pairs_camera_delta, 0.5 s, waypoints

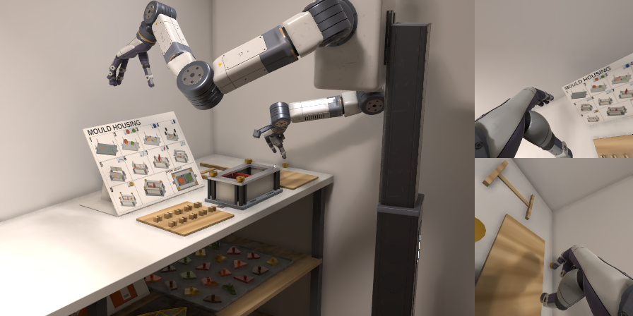R 155 -21 2359, 34 80 50, -47 -32 82, 35, tips 15 10 125, 15 76 125, 6 44 75, -10 40 66, -21 39 59. L -308 -226 1852, 0 97 25, 92 10 -39, 96, tips 15 12 123, 21 -106 124, 4 -106 125, -13 -107 122, -28 -104 102. Base. Camera 666, 0 -97 -25

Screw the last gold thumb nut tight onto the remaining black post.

R: position x=+19 y=+11 z=+132 rotation rx=+7.4 ry=-18.4 rz=-21.5 grip=-10 thumb thumb_x=+0 thumb_y=+9 thumb_z=-1 index index_x=+0 index_y=-5 index_z=-1 middle middle_x=+0 middle_y=+0 middle_z=-1 ring ring_x=+0 ring_y=+1 ring_z=+0 little little_x=+0 little_y=+0 little_z=+0 | L: position x=+0 y=+0 z=+0 | base forward=+0 left=+0 turn_left=+0.0
